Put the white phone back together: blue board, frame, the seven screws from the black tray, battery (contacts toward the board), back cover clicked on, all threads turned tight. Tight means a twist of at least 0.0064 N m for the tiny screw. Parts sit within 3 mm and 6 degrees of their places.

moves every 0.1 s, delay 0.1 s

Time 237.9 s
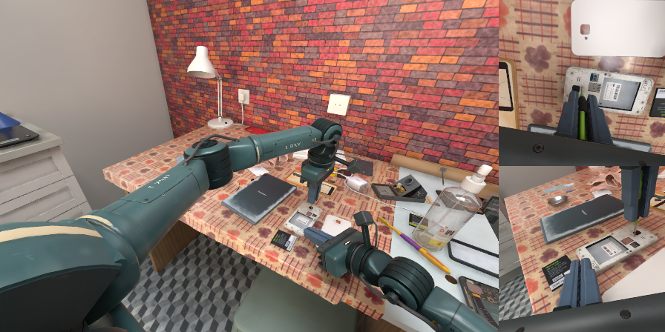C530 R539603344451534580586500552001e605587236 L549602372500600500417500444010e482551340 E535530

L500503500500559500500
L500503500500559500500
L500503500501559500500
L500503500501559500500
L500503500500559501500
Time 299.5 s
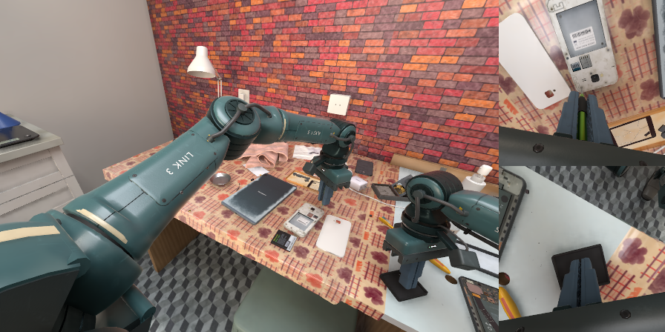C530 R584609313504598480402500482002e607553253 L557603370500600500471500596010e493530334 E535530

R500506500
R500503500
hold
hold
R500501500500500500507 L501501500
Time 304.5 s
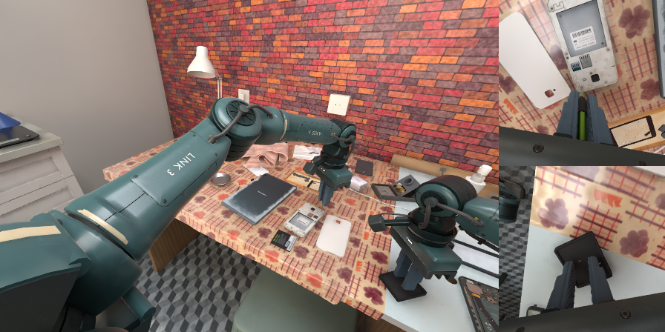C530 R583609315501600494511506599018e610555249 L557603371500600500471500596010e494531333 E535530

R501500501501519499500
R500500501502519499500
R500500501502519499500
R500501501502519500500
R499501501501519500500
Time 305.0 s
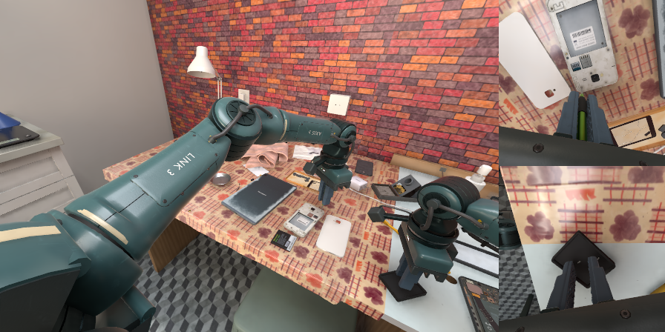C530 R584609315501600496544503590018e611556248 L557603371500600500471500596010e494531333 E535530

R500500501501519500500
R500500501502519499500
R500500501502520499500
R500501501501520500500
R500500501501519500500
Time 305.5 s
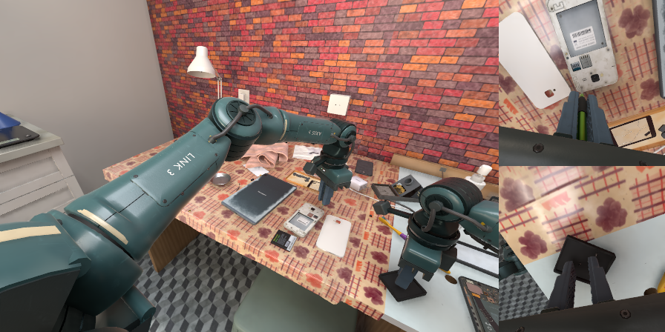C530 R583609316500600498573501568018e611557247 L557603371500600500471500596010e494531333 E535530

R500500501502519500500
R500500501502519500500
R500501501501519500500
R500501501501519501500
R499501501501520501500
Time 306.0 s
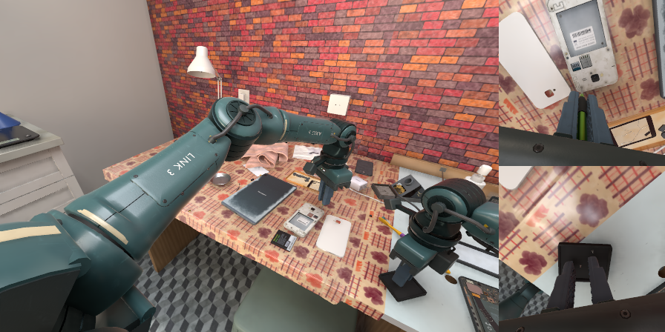C530 R583609316500600501590500543018e612558246 L557603371500600500471500596010e494531333 E535530

R500500501502520500500
R500500501502519500500
R500500501501518501500
R500500501500511501500
R500500501500504500500
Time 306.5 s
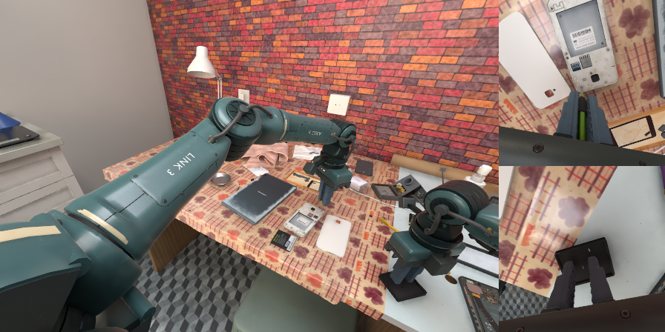C530 R583609317499600503600500509018e612559245 L557603371500600500471500596010e494531333 E535530

hold
hold
R500503500500500500497
R500506500500501500500 L500504500500504500500
R500506500 L500504500500522500500
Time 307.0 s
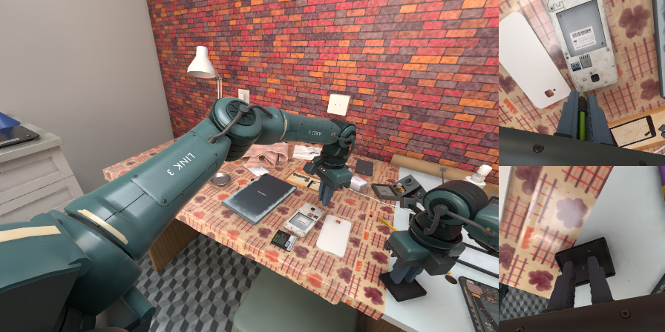C530 R583610317500600503600500508015e612559245 L557603371500600500473500596010e494531333 E535530

R500504501500500500497 L500504500500541501500
R500504501 L500504500501552501500
R500505500500500500497 L500504499501555500500
R500505500 L500504500500556500500
R501504500 L500504500500556501500
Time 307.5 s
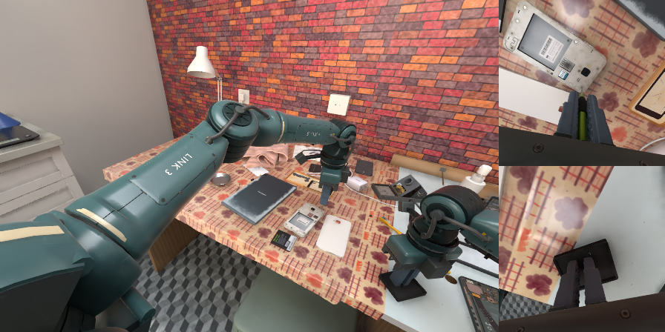C530 R583612317500600503600500508008e612560245 L557603371501600501547499588010e493532334 E535530

R501503501 L500504500500555501500
L500504499501555501500
L500504499500555501500
R500502500500500500503 L500504500500555501500
R500502500500500500503 L500504500500555501500
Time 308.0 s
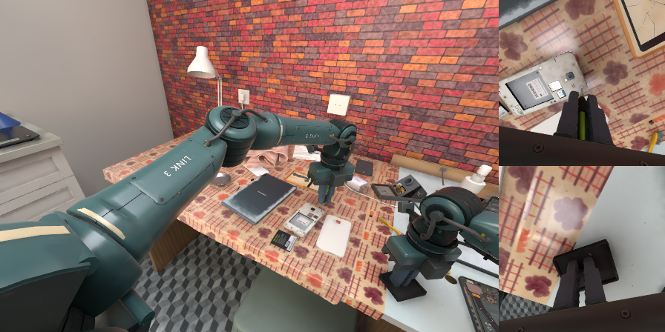C530 R583612317500600503600500508009e612561245 L557603371500600500600500500010e492535335 E535530

R500502500500500500497 L499504500500555500500
R500502500500500500497 L499504500500556500500
L499504500500556501500e501501500
Re499504500 L500504500501556501500
L500504500501555501500
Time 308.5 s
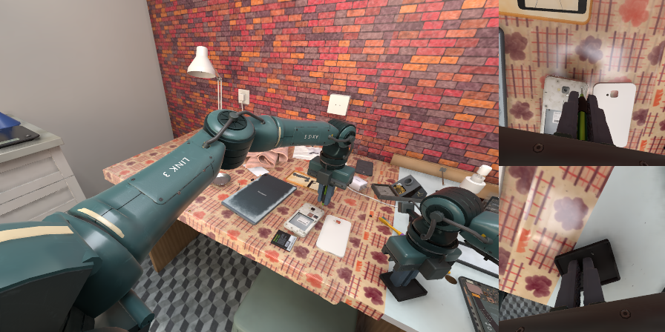C530 R583612317499600504600500508006e612561245 L557603371500600500563500423010e492536335 E535530

L499504500500555501500
L499504500500555501500
L500504500500556501500
L500504499500555501500
L500504499500555501500
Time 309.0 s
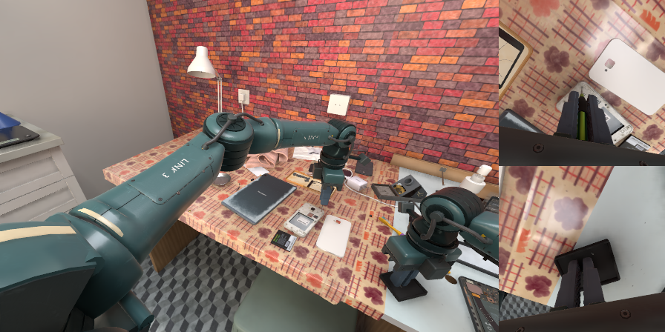C530 R583612317500600504600500508006e612562245 L557603371500600500471500404010e491537336 E535530

L499504499500555501500
L499504499500556501500
L499504499500556501500
L500504499500555501500
L500504500500555501500
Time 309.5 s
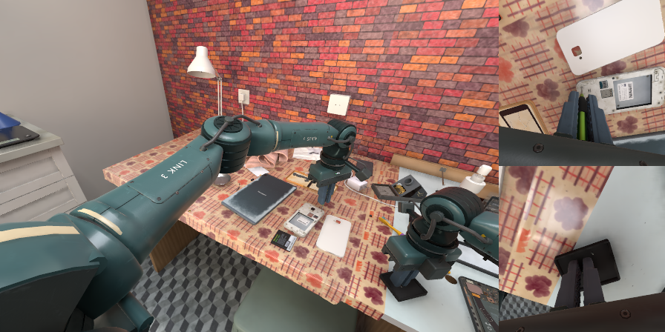C530 R583612317499600504600500508006e612562245 L557603371500600501404501471010e491539336 E535530

L499504500499556501500
L499504499499556501500
L499504499500556501500
L499504499500551501500
L499504499500533501500
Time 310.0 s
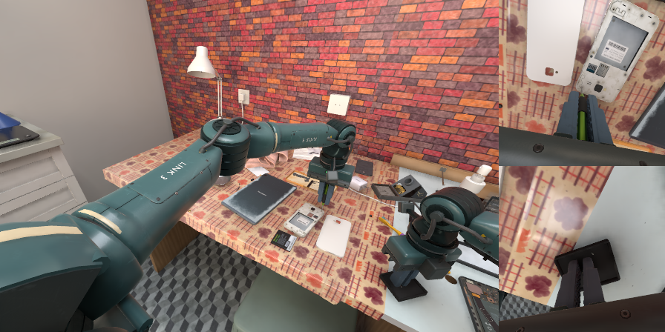C530 R583612317499600504600500508006e612562245 L557603371501600501423500563010e490540336 E535530

L499504499500514501500
hold
hold
hold
R500500500 L499504500499477501510e503497498
R500499500 L499504500498454500507
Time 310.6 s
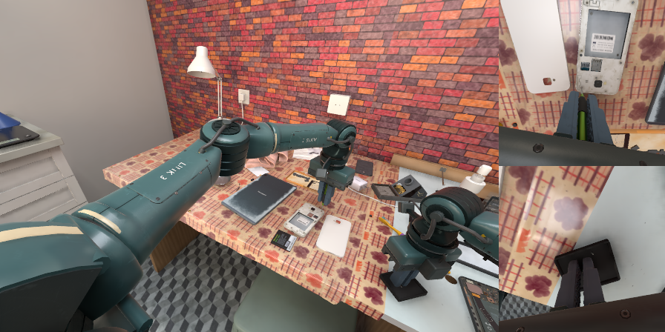C530 R583612317499600504600500508006e612562245 L557603371501600501435500576010e490540336 E535530

R500498500 L499504500498443500500
R501499501 L499504500499442500500
R501502500 L500504500499442500500
R501504500 L500504500499442500500
L500504500499441500500
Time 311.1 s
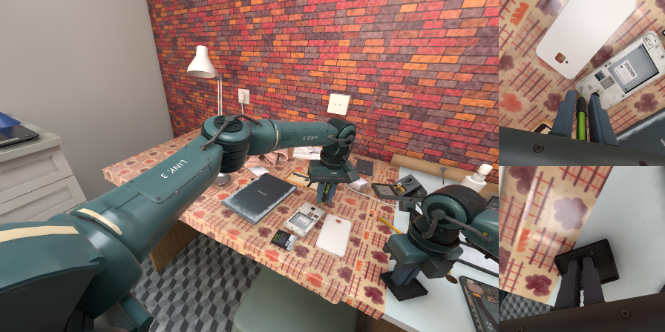C530 R583612317500600504600500508006e612561245 L557602371501600500401501486017e491538336 E535530

L500504500499441500500
L500504500499442500500
L500504500499442500500
L500504500500442500500
L500504500500442500500
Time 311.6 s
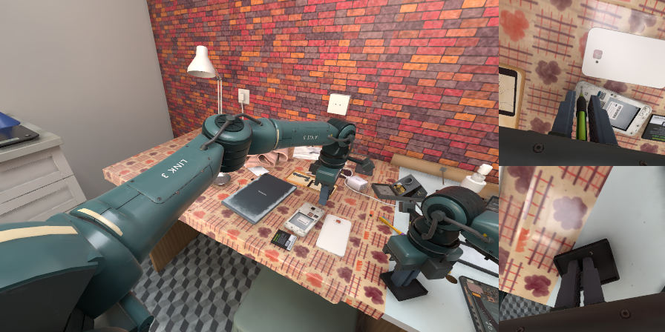C530 R583612317499600504600500508006e612561245 L557602371500600500452500412017e491538336 E535530

L500504500499442500500e502497499
L500504500499442500500e503495498
L500504500499442500500
L500504499499442500500
L500504500499441500500
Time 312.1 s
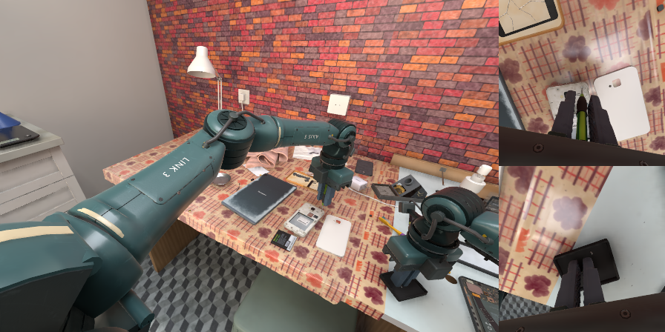C530 R583612317499600504600500508006e612561245 L557603371500600500551500414017e492536336 E535530

L500504500499442500500
L500504500499442500500
L500504500499442500500
L500504500499442500500
L500504500500442500500
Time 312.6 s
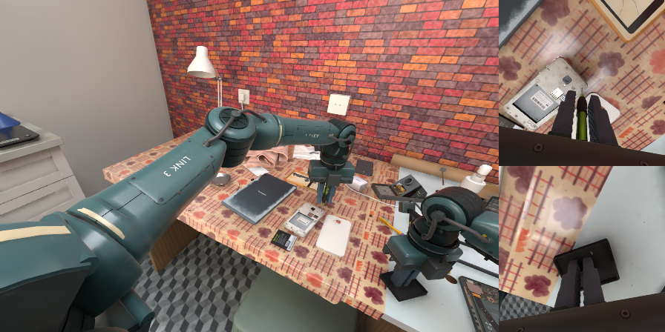C530 R583612317499600504600500508006e612561245 L557603371500600500600500500017e492535335 E535530

L500504500500442500500
L500504499499442500500
L500504500499442500500e505495497
L500504500499442500500
L500503500499442500500
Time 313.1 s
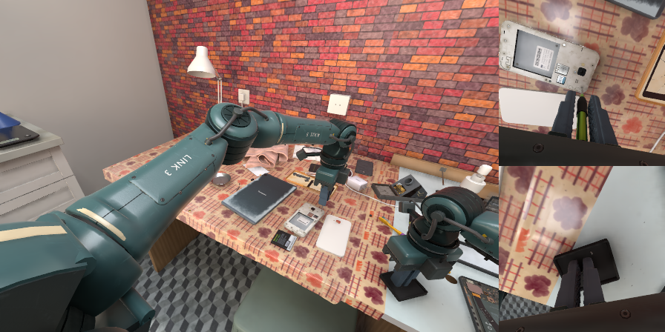C530 R583612317500600503600500508006e612561245 L557603371500600501542499591017e493532334 E535530

L499504500499450500482
L500504500500488500500
L500504500500530500500
L500504500500553501500
L500504500500558501500
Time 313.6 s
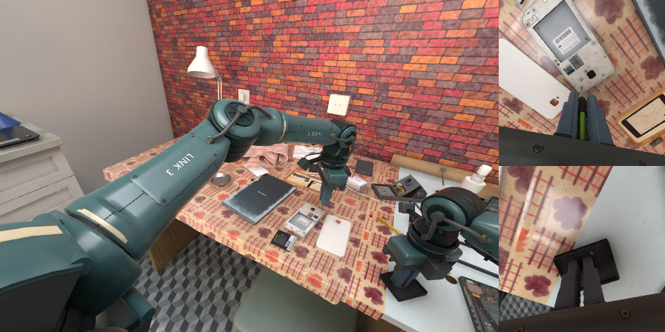C530 R583612317500600503600500508006e612561245 L557603371500600500523500597010e493532334 E535530

L500504500500559501500
L500504500500559500500
L500504499500559500500
L500504499501559501500
L500504499501559501500
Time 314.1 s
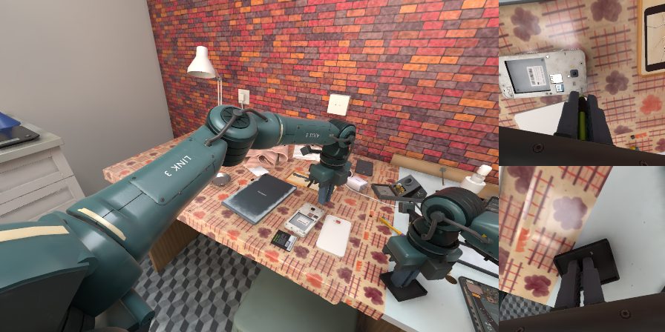C530 R583612317499600503600500508006e612561245 L557603371500600500592500539010e492534335 E535530

L500504500500559501500
L499504500500559501500
L499504500500559501500
L499504499500559501500
L499504500500559501500
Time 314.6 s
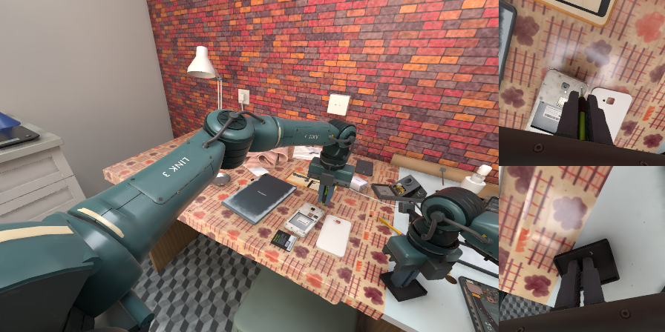C530 R583612317499600503600500508006e612561245 L557603371500600501580500440010e492536336 E535530

L499504500500559501500e500502500
L499504500500559501500e500502500
L500504500500559501500e501502499
L499504500500559501500e500503500
L499504500501559501500e500503501
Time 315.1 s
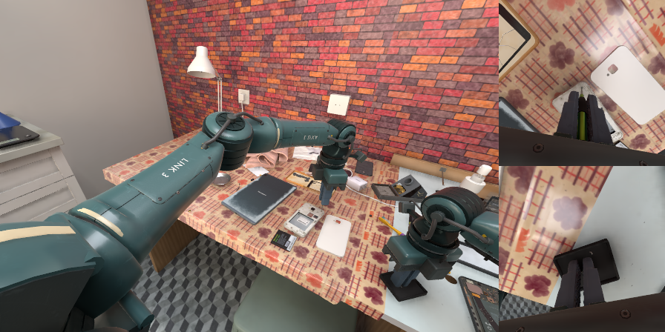C530 R583612317499600503600500508006e612561245 L557603371501600500488500401010e491537336 E535530

L499504500501559501500e499504501
L499504500500559501500
L499504500500559501500
L499504500500559501500
L499504500501559501500
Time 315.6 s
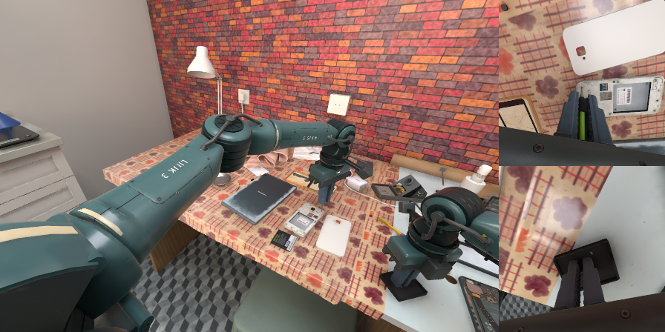C530 R583612317499600503600500508006e612561245 L557603371501600500408501461010e491538336 E535530

L500504500501559501500
L500504500501559501500
L499504500500559501500
L499504500500555501500
L499504500500536501500
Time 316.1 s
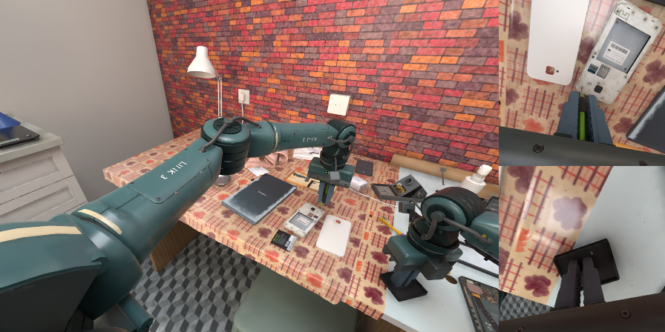C530 R583612317499600503600500508006e612561245 L557603371501600500426500568010e490540336 E535530

hold
hold
hold
R500502500500500500494
hold
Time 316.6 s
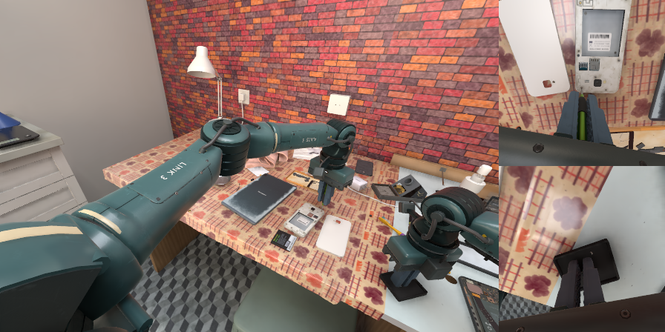C530 R583612317499600503600500508006e612561245 L557603371501600500443500582010e490540337 E535530

hold
hold
hold
hold
R500491502 L500504500499479501510
R498482504502499501500 L500504500499457500507
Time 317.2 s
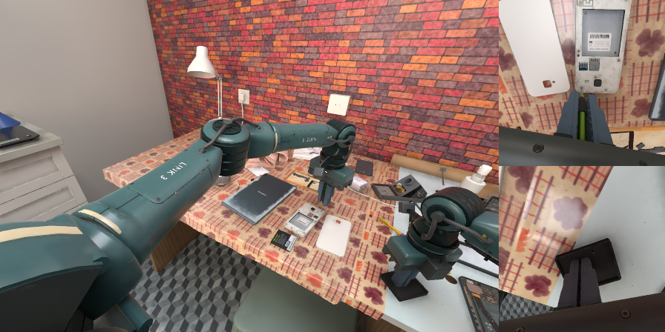C530 R583612317499600503600500508001e612561245 L557603371501600500441500581010e490540336 E535530

R493479509508497504500 L499504499499446500500
R490484513513494507500 L499504500499445500500
R488488516515493509500 L500504500499445500500e501496499
R487489517516493509500 L500504500500445500500
R486491517517493508500 L499504500500445500500
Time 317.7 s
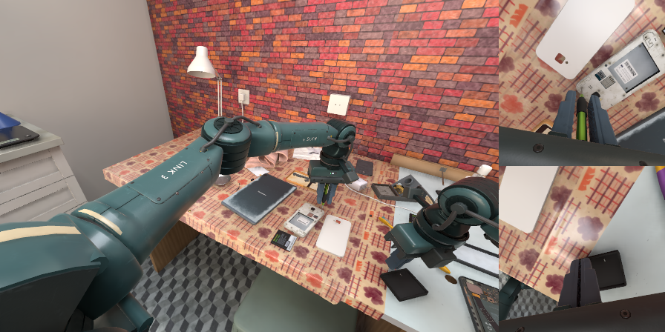C530 R579603322488597521598508517001e614561243 L557603371501600500400501499017e491539336 E535530

R487492517517493507500 L500504500499445500500
R486493517517493507500 L500504500499445500500
R486495518517493507500 L500504500499445500500
R485497518517494507500 L500504500499445500500
R485498518517494507500 L500504500499445500500
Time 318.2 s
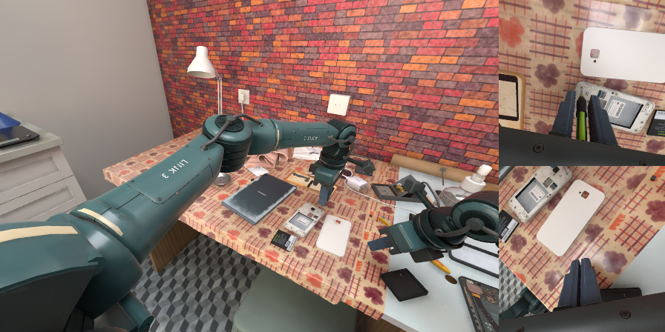C530 R572599331473584547594512532001e615566238 L557603371500600500444500417017e491538336 E535530

R485499518518494506500 L500504500499444500500
R485500518518495506500 L500504500499444500500
R485499517518495506500 L499504500500445500500
R486499517519495505500 L499504499500446500500
R486499517519496505500 L500504499499445500500e503497499
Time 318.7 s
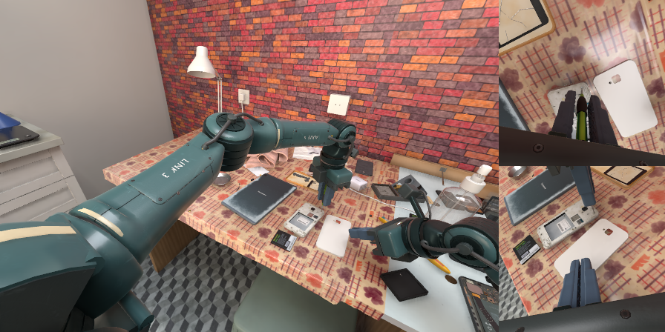C530 R564598340459562567589510545001e613576234 L557603371500600501538500408017e491537336 E535530

R485500517518496505500 L500504500499445500500e503496498
R486502516518496504500 L500504500499445500500e503495498
R488506515516497504500 L500504500499445500500e500498498
R490511512510499503500 L500504500499445500500
R493515510504500501500 L500504500499445500500
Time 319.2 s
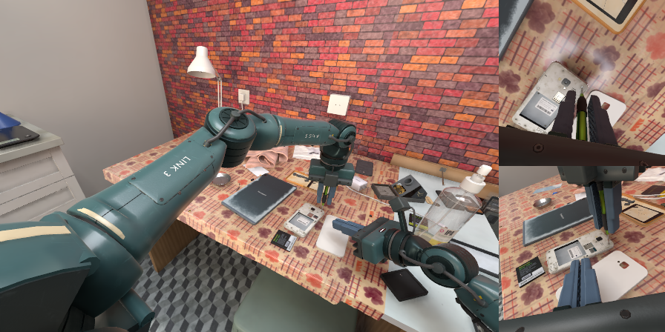C530 R557600349451535580585501552001e606587234 L557603370500600500599500490017e492535335 E535530

R495511506 L500503500500445500500
R499505503 L500503500500445500500
L500504500499445500500
L500504500499445500500
R500500500 L500503500499445500500
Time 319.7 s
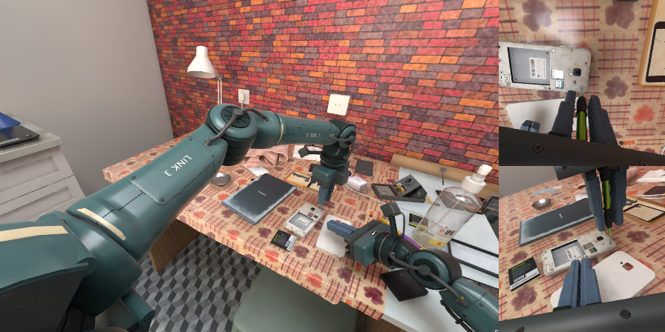C530 R556603351451534580585500552001e605589235 L557603371500600500571500570017e493534335 E535530

L500503499499445500500
L500503500499445500500
L500503500499453500482
L500503500500490500500e500498499
L499503500501531500500
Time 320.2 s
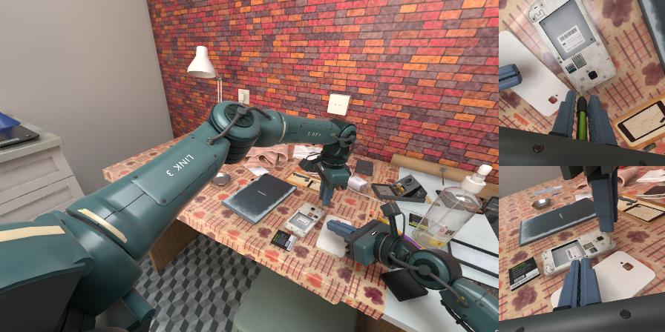C530 R556603351451534580585500552001e605588235 L557603371500600500491500600012e493532334 E535530

L500504500500553500500
L500504500500558501500
L500504500501559501500
L499504500501560501500
L499504500500559501500
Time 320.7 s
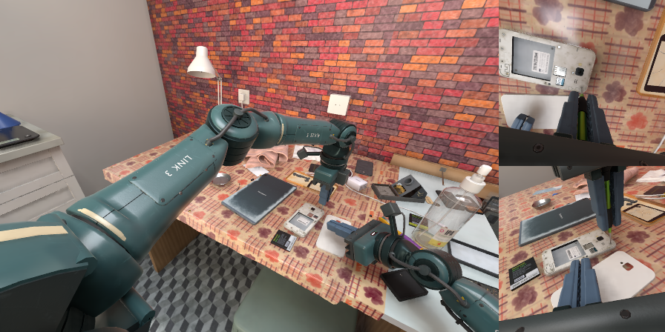C530 R556603351451534580585500552001e605588235 L557603371500600500582500557010e492534335 E535530

L500504500500559501500
L500504500500559500500
L499504500501559500500
L499504500501559500500
L500504500501559501500e500502500
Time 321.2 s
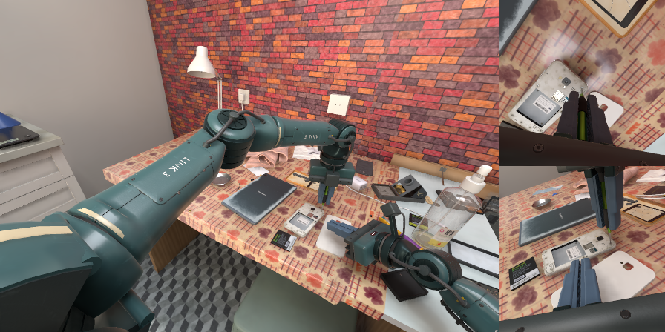C530 R556603351451534580585500552001e605589235 L557603371501600500591500458010e491536336 E535530

L500504500500559501500e502502499
L500504500500559501500
L499504500500559501500
L499504500501559501500
L500504500500559500500
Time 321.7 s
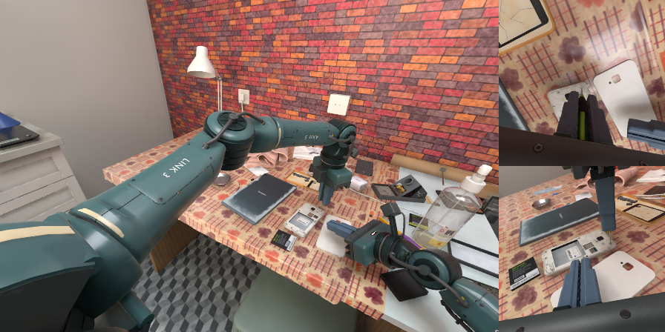C530 R556603351451534580585500552001e605588235 L557603371500600500509500400010e491537336 E535530

L500504500500559501500
L500504499500559501500
L499504499501559501500
L499504500500559500500
L499504500500559501500
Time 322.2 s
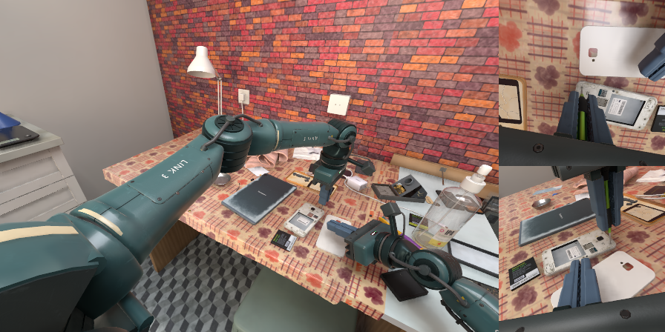C530 R556603351451534580585500552001e605588235 L557603371500600501425501434010e491538336 E535530

L500504500500559501500
L500504499500559501500
L499504499500559501500
L499504499500559501500
L499504500500559501500
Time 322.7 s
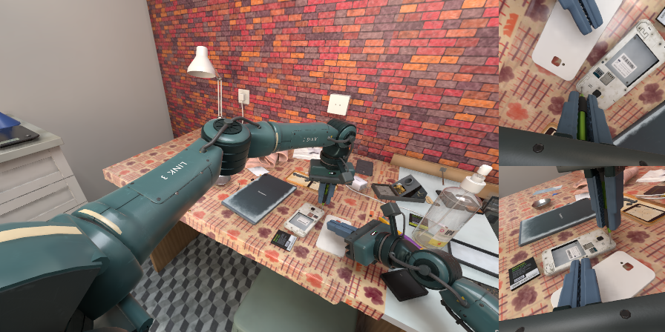C530 R556603351451534580585500552001e605588235 L557603371500600501405500532010e491540336 E535530

L499504500500555501500e502501500
L499504499500536501500
L499504499500515501500
hold
hold
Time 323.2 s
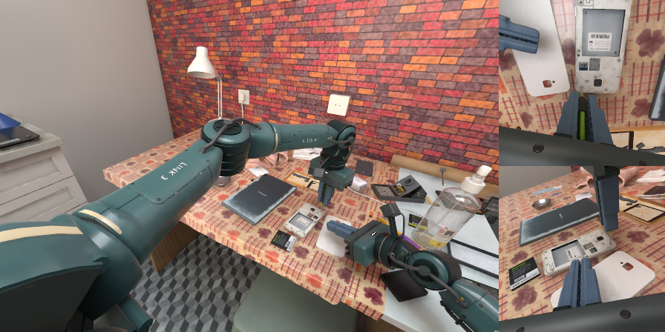C530 R556603351451534580585500552001e605589235 L557603371500600501443500582010e491540336 E535530

L499504500499478500510
L499504500499457500507
L499504500499446500500
L500504500499445500500
L500504500499445500500
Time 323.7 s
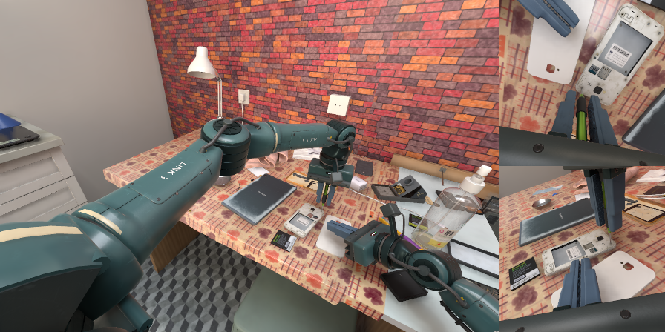C530 R556603351451534580585500552001e605589235 L557603371501600500407500537017e490540336 E535530

L500504500499445500500
L499504500499445500500
L499504500499445500500e500496499
L500504500499445500500
L500504500499445500500
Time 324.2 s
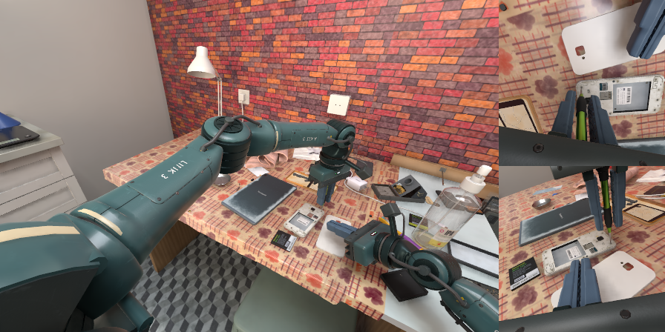C530 R556603351451534580585500552001e605588235 L557603371501600500423501436017e491538336 E535530

L500504499499445500500
L500504499499445500500
L500504500499445500500
L500504500500445500500
L500503500500445500500
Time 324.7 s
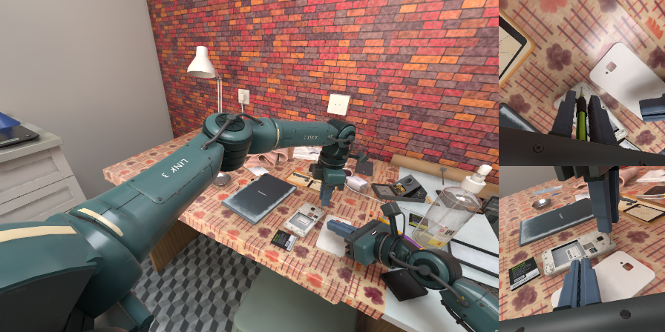C530 R556603351451534580585500552001e605588235 L557603371501600500500500400017e491537336 E535530

L500503500499445500500
L500504500499445500500
L500504500499445500500
L500503500499445500500
L500503500499445500500e501496498
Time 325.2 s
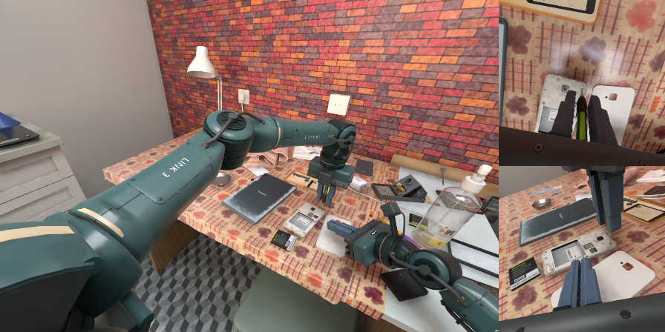C530 R556603351451534580585500552001e605588235 L557603371500600500588500453017e492536335 E535530

L500503499499445500500
L500503499499445500500
L500503500500445500500
L500503500500445500500
L500503500499445500500
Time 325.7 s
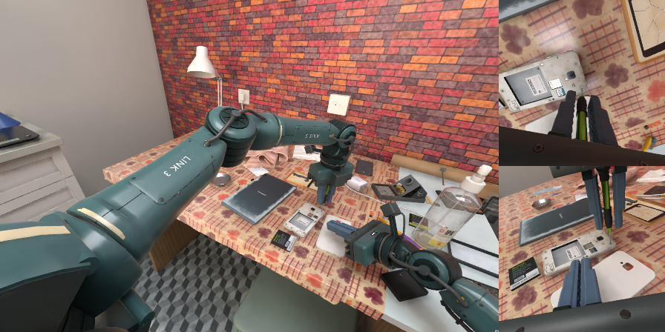C530 R556603351451534580585500552001e605589235 L557603370500600501589500547017e492534335 E535530

L500503500499445500500
L500503500499445500500e504495497
L500503500499445500500
L500503500499445500500
L500503500500452500482
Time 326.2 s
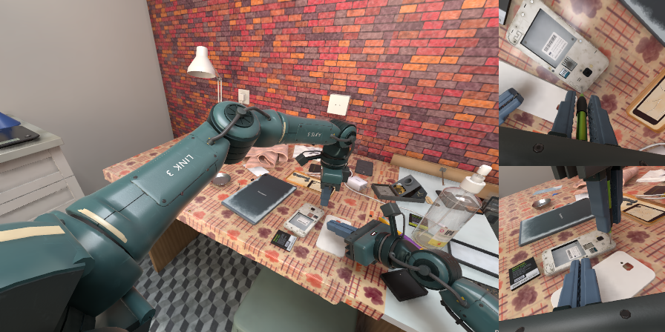C530 R556603351451534580585500552001e605589235 L557603371500600500511500599017e494532334 E535530

L499503500500490500500
L499503500500531500500
L499503500500553501500
L499503500501558501500
L499503500501559501500
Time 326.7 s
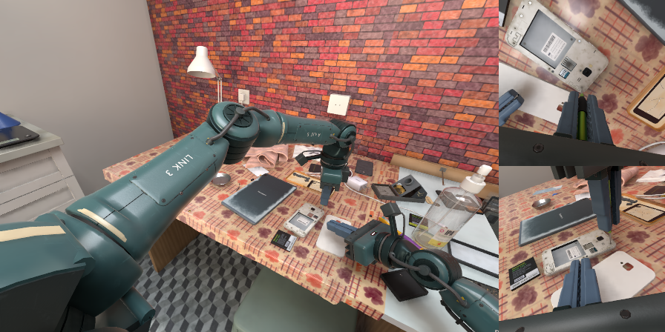C530 R556603351451534580585500552001e605588235 L557603370500600500551500586010e493533334 E535530

L499503500500559501500
L500503500500559501500
L499504500501559501500
L499504500501559500500
L499503500500559501500
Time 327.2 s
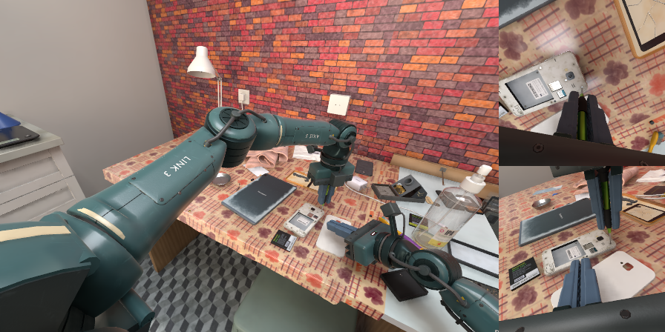C530 R556603351451534580585500552001e605588235 L557603370500600501600500499010e492535335 E535530

L500503500500559501500
L500504500501559501500
L500504500501559500500
L500504500500559500500
L500504500500559501500e502503500
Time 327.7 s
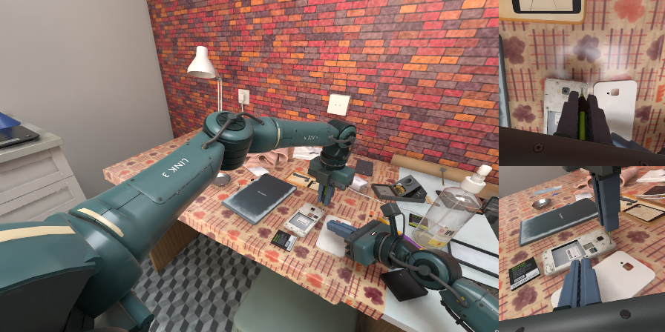C530 R556603351451534580585500552001e605589235 L557603370500600501558500418010e491537336 E535530

L500504500500559501500e502501499
L500504500501559501500
L500504500500559500500
L500504500500559500500
L500504500500559501500
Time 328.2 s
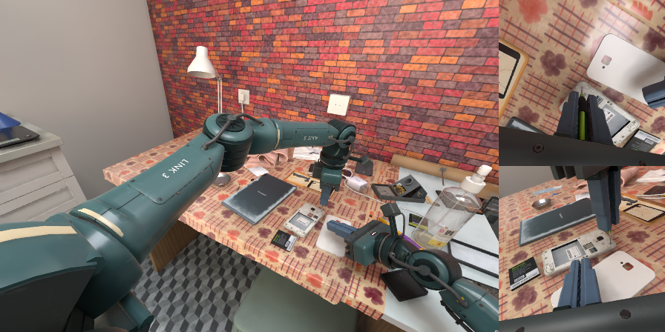C530 R556603351451534580585500552001e605589235 L557603371500600500449500414010e491538336 E535530

L500504499501559501500
L500504499500559501500
L500504499500559501500
L500504499500559501500
L499504499500559501500
